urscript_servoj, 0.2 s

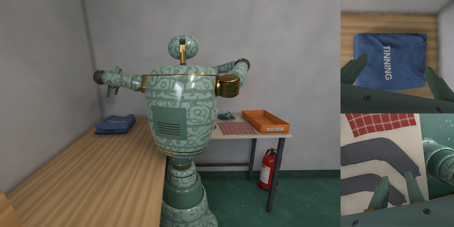R joints 113 14 -105 90 142 -105 -8, 459 -51 1058, -8 -11 -99, -92 -38 12, 30. L joints 71 112 -63 95 -139 110 48, 244 722 1102, -6 39 -92, 99 15 0, 106. Torso joints 346. Base. Camera -804 -314 1357, 86 40 -31, 41 -91 -4
servoj([1.9771, 0.2473, -1.8326, 1.5640, 2.4828, -1.8402, -0.1394]) # right
rq_move(186) # right
servoj([1.2418, 1.9484, -1.0980, 1.6570, -2.4315, 1.9130, 0.8463]) # left
rq_move(9) # left
set_torso([0.346])
set_base([0.000, 0.000, 0.0000])

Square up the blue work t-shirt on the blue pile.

servoj([1.2680, 1.9976, -1.1717, 1.6777, -2.3957, 1.8644, 0.8742]) # left
set_base([0.000, 0.000, -0.0004])
